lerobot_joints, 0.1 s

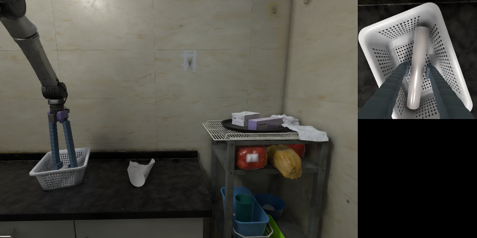R joints 38 55 85 -1 38 16, 671 -507 59, 2 -3 -100, -81 -59 0, 58. Torso joints 208. Camera -461 -223 489, 69 -71 -17, -72 -69 -1
{"j1.pos": 38.1, "j2.pos": 55.4, "j3.pos": 85.0, "j4.pos": -0.8, "j5.pos": 37.8, "j6.pos": 16.3, "grip.pos": 30, "t1.pos": 207.5}

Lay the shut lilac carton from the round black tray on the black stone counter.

{"j1.pos": 38.1, "j2.pos": 52.2, "j3.pos": 85.1, "j4.pos": -0.8, "j5.pos": 40.9, "j6.pos": 16.3, "grip.pos": 30, "t1.pos": 207.6}
